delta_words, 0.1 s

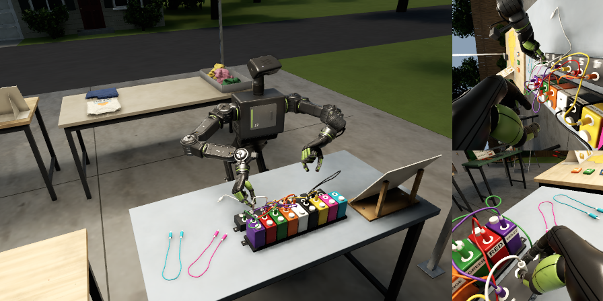R 77 840 1031, 49 71 -50, -71 1 -70, 2, tips 14 34 124, 16 57 125, 7 45 64, -10 43 57, -22 41 52. L 332 696 1068, -6 70 -71, 100 1 -8, 13, tips 15 -27 124, 16 -66 126, 7 -44 74, -10 -40 66, -21 -39 59. Base. Camera 935, -2 49 87, 100 4 0

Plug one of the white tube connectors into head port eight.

R right 7 down 13 near 15 cw 1 close 2t502508498i502492497m500500500r500500499l500500500 L right 0 open 1t500499500i500500500m500500500r500500500l500500500 B500500500
